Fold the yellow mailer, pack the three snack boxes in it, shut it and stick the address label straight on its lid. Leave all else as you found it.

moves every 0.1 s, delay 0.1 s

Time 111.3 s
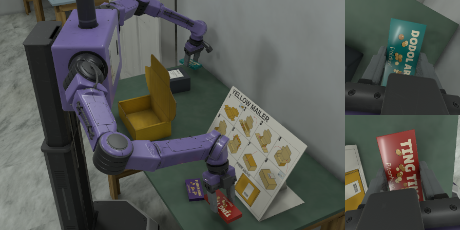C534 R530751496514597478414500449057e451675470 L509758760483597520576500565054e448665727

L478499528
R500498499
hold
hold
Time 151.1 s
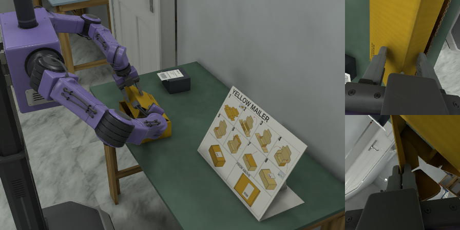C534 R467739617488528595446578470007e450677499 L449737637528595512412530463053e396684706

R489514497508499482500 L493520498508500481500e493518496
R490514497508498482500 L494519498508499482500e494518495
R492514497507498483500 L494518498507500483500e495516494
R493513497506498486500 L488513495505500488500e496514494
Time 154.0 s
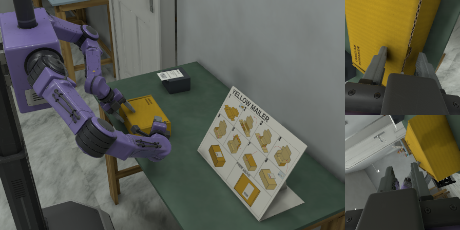C534 R474739595494518598473594481030e438676488 L442758634553582522424557468053e392696702

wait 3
L496480499500500501507
L493460499e501493505
L495446508502499500500e499488510
L499449521504498499500
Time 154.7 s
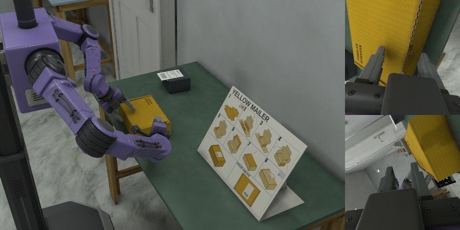C534 R474739595494518598473594481030e438676488 L441754634552582522424557468060e392695702

L509464540507496497500
L517479556509494497500e484479526
L524491567510493496500e480479527
L526496572511493497500e477480527
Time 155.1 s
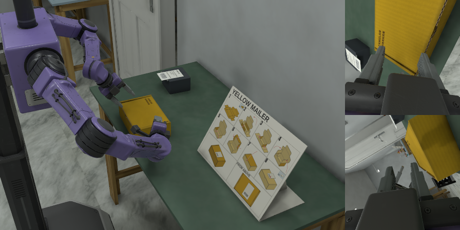C534 R474738595494518598473594481030e438676488 L442741643553580528426560469060e390690708

L527497573511493496500e477482524
L526497573511494496500
L526497573511494496500
L526498574512494496500
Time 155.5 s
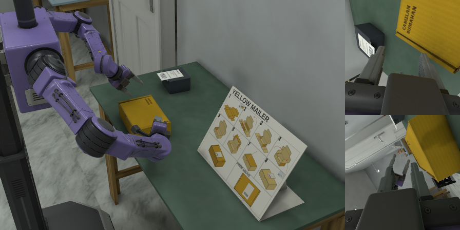C534 R474739595494518598473594481030e438676488 L451740667554573542431567471060e382683717

L527498574512493496500e486486512
L526498573512493496500e487489510
L525497569511493497500e490492507
L522497564510494497500e492493506
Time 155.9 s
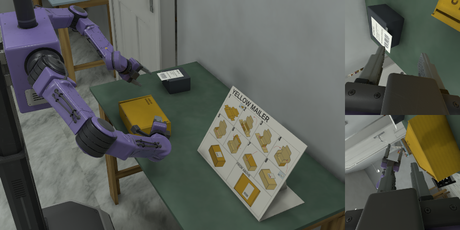C534 R474739595494518598473594481030e438676488 L458740686553567552435572474060e378679720

L519497553508495497500
L515498542506496498500
L509499526504498499500
L505499514
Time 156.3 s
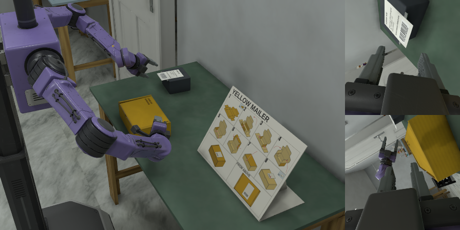C534 R474739595494518598473594481030e438676488 L465739704552560561439576478060e376677722

hold
hold
L500500500
hold
L502502499
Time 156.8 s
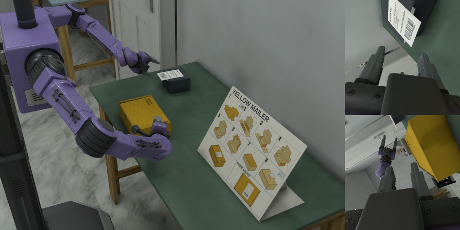C534 R474739595494518598473594481030e438676488 L466739708551558563439576479060e376677722

L511509498500499500500
L521518497
L527524503
L527525509
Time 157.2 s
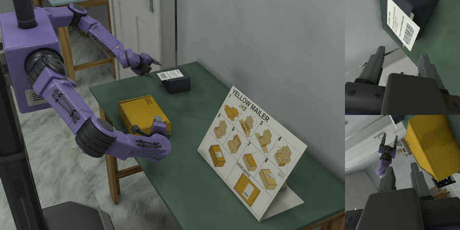C534 R474738595495518598473594481030e438676488 L469742707551558563439576478060e379678720

L522522514
L516517514e508507493
L509511511
hold
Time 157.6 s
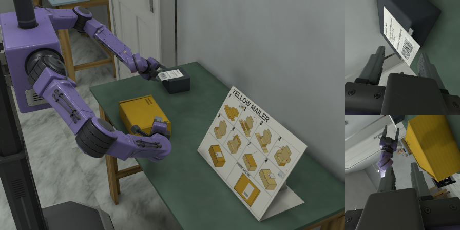C534 R474739595495518598473594481030e438676487 L476748711551558564439576478060e384680717

hold
hold
hold
L500500501500500500460
L500500500500500500460
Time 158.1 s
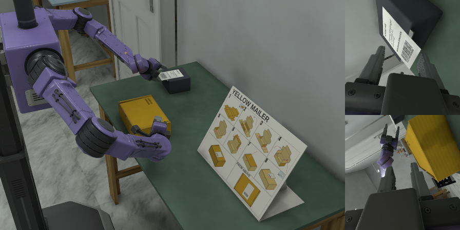C534 R474739595494518598473594481030e438676488 L477749712551558563439576478060e385681716

L500500500500500499460
L500500500500500500480
hold
hold
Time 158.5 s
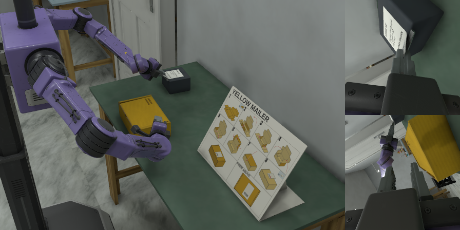C534 R474739595494518598473594481030e438676488 L477749712551558564440577478000e384681716

hold
L498489499
L497477498
L496466498500500500500
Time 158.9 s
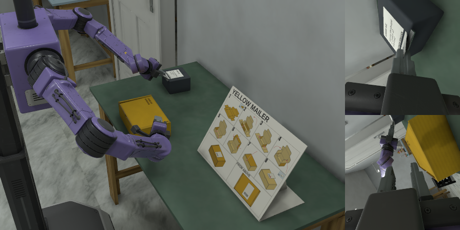C534 R474739595494518598473594481030e438676488 L477749712551558563440577478000e384681716

L494461497
L494459498e490487509
L494460498
L495460498
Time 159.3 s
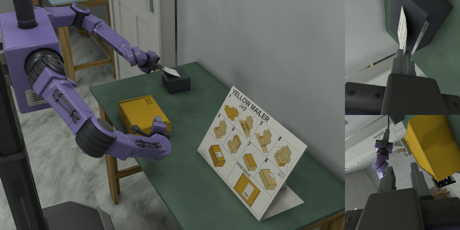C534 R474738595494518598473594481030e438676488 L476738711551558563440577478000e382676719

L494462498
L496472498
L497483499
hold
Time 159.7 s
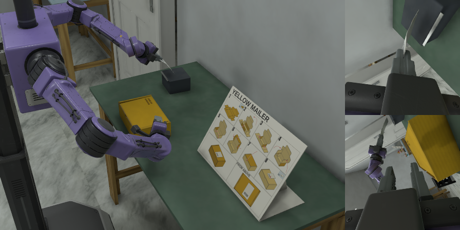C534 R474739595494518598473594481030e438676488 L474726710551558563440577478000e379672722

hold
hold
hold
R500489500 L500489500
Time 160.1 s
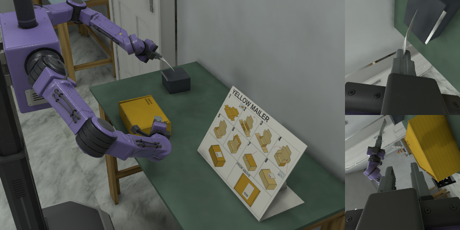C534 R474739595494518598473594481030e438676488 L474725710551558563440577478000e379671722

R500478500 L500478500e497496502
R500470500 L500470500
R500470500 L499471500
R499479500 L500479500
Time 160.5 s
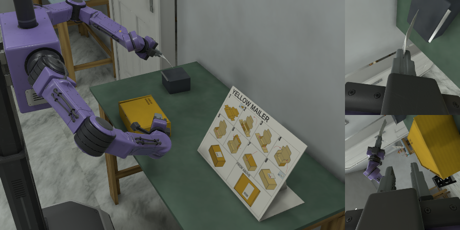C534 R474734595495518598473594481030e437674486 L474721711551558564440577478000e378670722

R500487500 L500488500
hold
hold
hold
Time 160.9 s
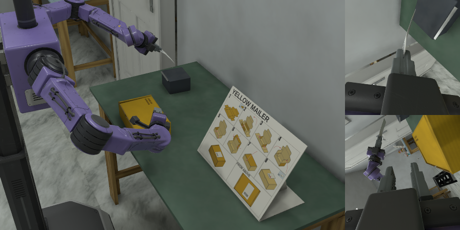C534 R474729595495518598473594481030e436671485 L474715710551558563440577478000e378668723

hold
hold
hold
B502500507
B505500519
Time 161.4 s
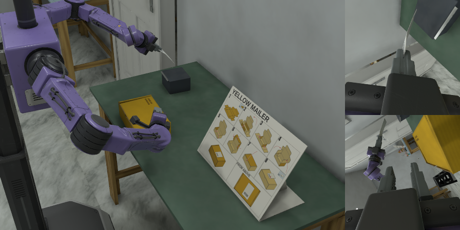C534 R474728595495518598473594481030e436671485 L474715710551558564440577478000e378668723

R500500501 L500500501 B508500535
B512501549
R500501503 L499501503 B515501561
B517501569
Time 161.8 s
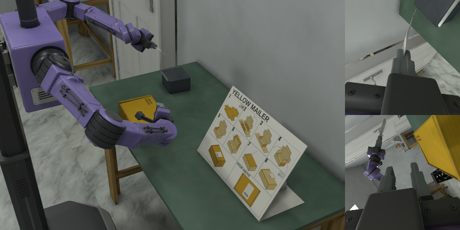C534 R476728605486518597474594479030e447671493 L466715721545558568442577473000e370668726

B518501575
R499500501500499500500 L499500501500499500500 B519501579
B520502581
L499500501 B519502579
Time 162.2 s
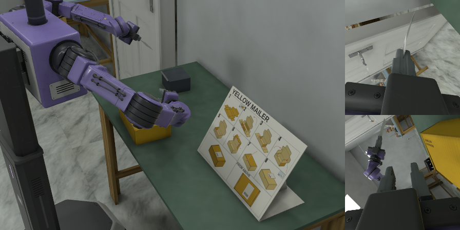C534 R478729634467518593479594474030e473672517 L444715745531558575448577462000e348668729

B518501574
B516501565
R500499498 B514501556
L500499498 B511501545
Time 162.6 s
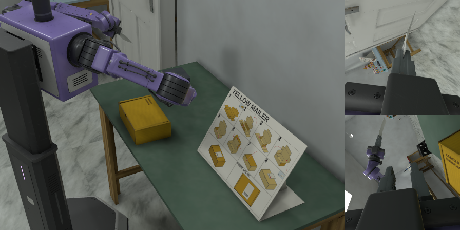C534 R473729662447518583485594470030e493672547 L417715764514558580458577451000e327668728

L501500499 B507501530
R501500498500501500500 B503500515
L502499498500501500500 B498500500
B491500484
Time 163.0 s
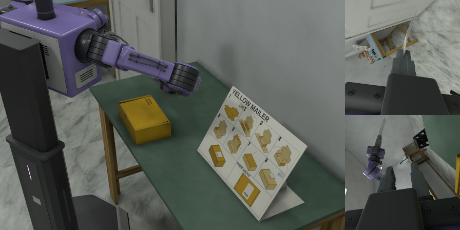C534 R469729674440518578488594469030e499672562 L404716770506558581463577448000e318668726

B482501467
R500499497 L501498498 B473501452
R500498496 L501498497 B466502441
L501498497 B461503433
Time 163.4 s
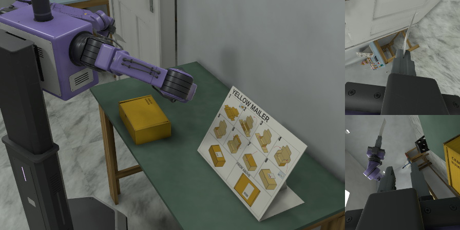C534 R471729661447518583485594470030e491671546 L414716762513559580458576451000e324668725

B457503426
B456503424
R499500500 B456503425
B459503427
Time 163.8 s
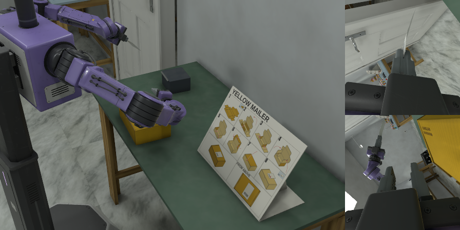C534 R469729626464518592480594474030e466671510 L434715737529558576449577461000e338668719

L500500500 B464502436
R500500501 B470502447
L501501502 B478501461
B486501476
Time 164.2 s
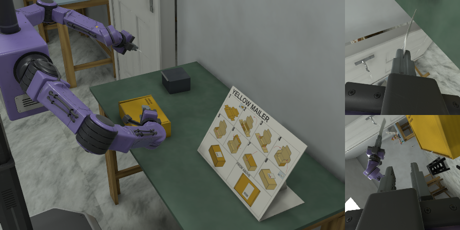C534 R461728596482518597475594478030e437671483 L447715711543558569443577471000e351668712

R501500503 L500501503
L500502504
R501501503
hold
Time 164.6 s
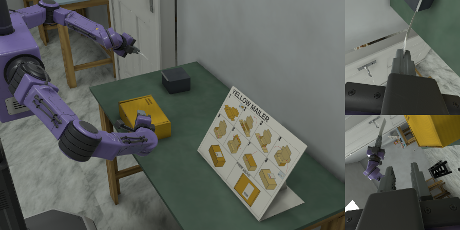C534 R459729590486518597474594479030e430671478 L449715706545558568442577473000e352668710

hold
hold
hold
hold
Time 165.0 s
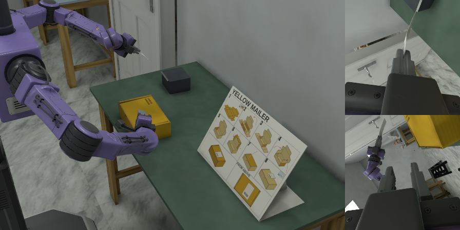C534 R459729590486518597474594479030e430671478 L449715706545558567442577473000e352668710

hold
hold
hold
hold
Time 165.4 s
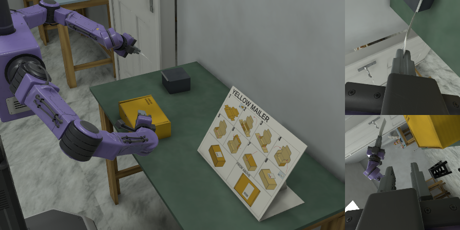C534 R459729590486518597474594479030e430671477 L449715706545558567442577473000e353668710

Le504487500
Le506478500
Le508467500
Re500500500 Le510464498
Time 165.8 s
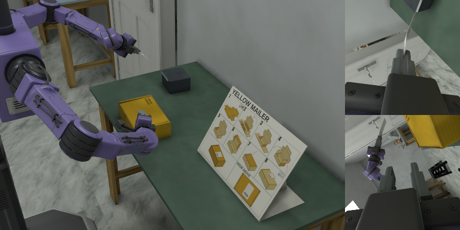C534 R459729590486518597474594479030e430671477 L449715706546558567442577473000e353666710

Le511463496
Le511462494
hold
hold
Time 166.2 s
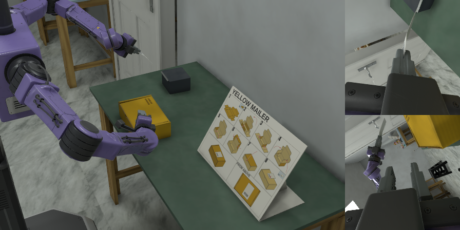C534 R459729590486518597474594479030e430671477 L449715705546558567442577473000e357653709

hold
hold
hold
hold
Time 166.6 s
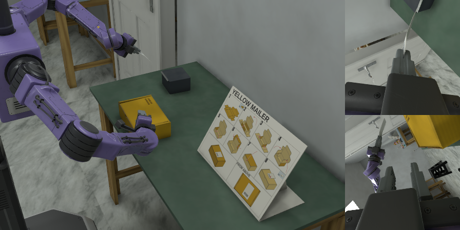C534 R459729590486518597474594479030e430672477 L449715706546558567442577473000e357651708

R503501507495493492470 L502503479500500499500
R506502513491486484500 L504506457501500498500
R510503519487480477500 L506509438502501497500
R512504520484477474500 L507511430502501496500e544507475
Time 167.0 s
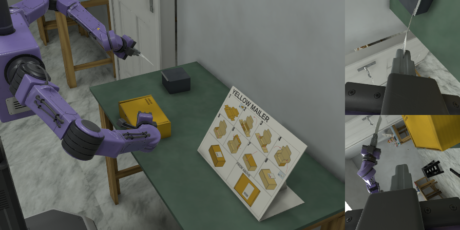C534 R459729592481524595484595473000e431672479 L449716699546557568443577473000e360651707

R513504520483476472500 L507511429502501496500e545509471
R513504520483476472500 L506511428502501495500e545513468
R514504520483476472500 L506511428502501496500e546514462
R515504520483476472500 L506510428502501495500e545513458
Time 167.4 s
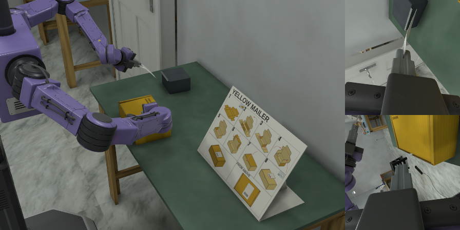C534 R463730599468546583519589458000e439671486 L452719678549554568446580476000e373653699

R516504520483476472500 L507510427502501496500e543516453
R517503519484476472500 L506510427502501496500e540515451
R517503519484476472500 L506510427502501496500e537516447
R517502519484476472500 L506511428501501496500e533518445
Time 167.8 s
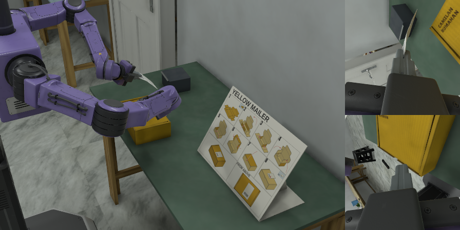C534 R468731604466569564554570454000e447667498 L454723656552550569449583478000e387658686

R517502519484476472500 L506510432501501496500e528516445
R518501520484477472500 L505509437501501496500e522517448
R519501519484477472500 L504507448501501497500
R518500519484478473500 L503506459501501497500
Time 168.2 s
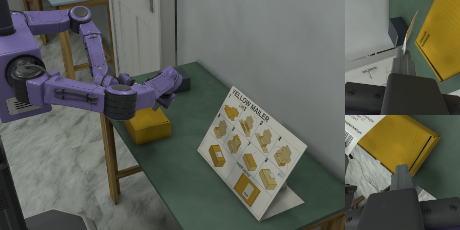C534 R473732610475586544582543462000e453663511 L455726636554547570452586480000e396663669

R513500514488483479500 L501504474
R508499509
L500500494
hold
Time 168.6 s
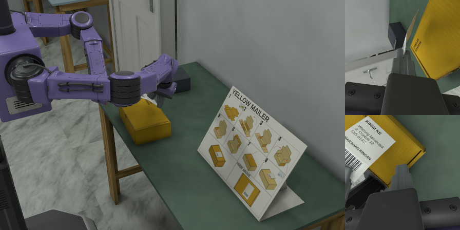C534 R477732614488595529594520473000e456658523 L456727627556545570454587481000e399665660

R500500500
L500500500
hold
hold
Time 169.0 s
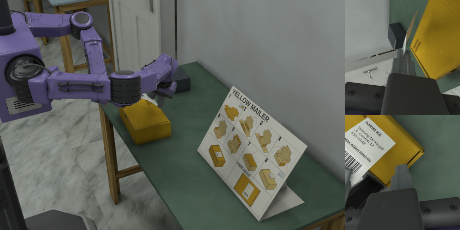C534 R477732614488595529594520473000e456658523 L456727627556545570454587481000e399665659

hold
R499500500 L499500501
hold
R499500501
L500500501
hold
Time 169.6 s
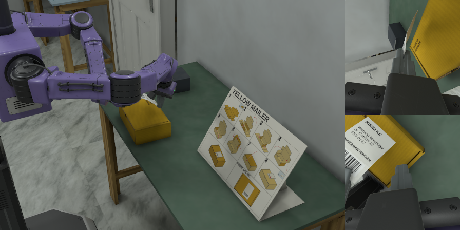C534 R477732614488595529594520473000e456658523 L456727627556545569454587481000e399665660

hold
L500510500
L500521500e499514497
L498530499e499520494
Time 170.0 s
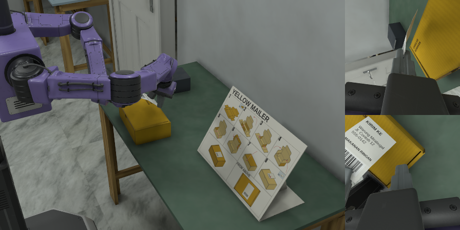C534 R477732615488595529594520473000e456658523 L456728627556545570454587481000e399665660

R499500501 L496534498e498522494
R496503509 L492533496
R492505519 L489532495
R488508527 L487531494
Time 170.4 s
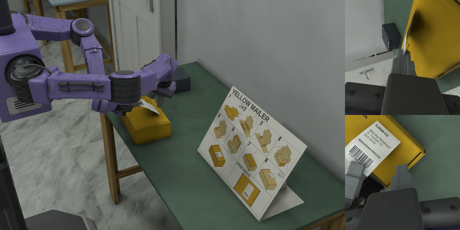C534 R477733616488595529594520473000e456658523 L455738627556545570454587481000e399671658

R486509531e501507527 L488530495e498518490
R486511532 L490527496e497517493
R486512532 L493522497
R487515530 L495514498
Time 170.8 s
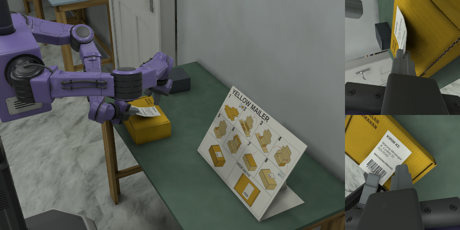C534 R473735625488595528594520473000e457659531 L451747625556545570454587481000e398676654

R488517529
R489522526
R490524523
R493519516
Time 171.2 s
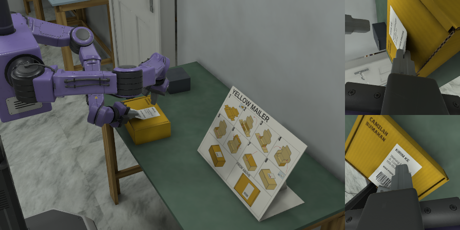C534 R469741633488595528594520473000e456662540 L450749625556545569454587481000e398679653

hold
hold
hold
hold
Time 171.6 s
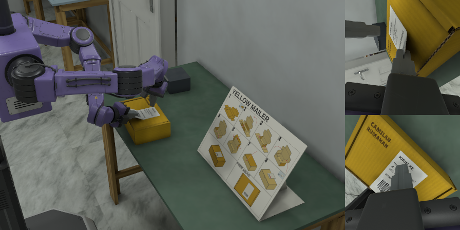C534 R468745636488595529594520473000e455664544 L450749625556545569454587481000e398679654

hold
hold
R500499500
L500500499
R501499500
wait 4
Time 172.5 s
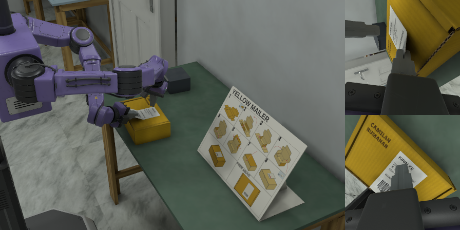C534 R468745637488595529594520473000e455664544 L450749625556545569454587481000e398679653

R498512502
R496522504e497515506
R496528504
R497524503
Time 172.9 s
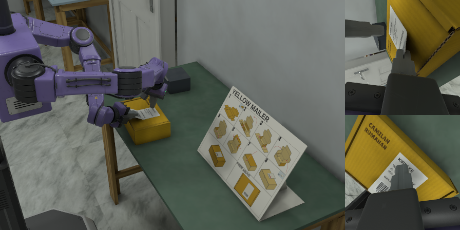C534 R468748637488595529594520473000e455665545 L450749625556545570454587481000e398679653

R499516502
hold
L501498500
L502496500
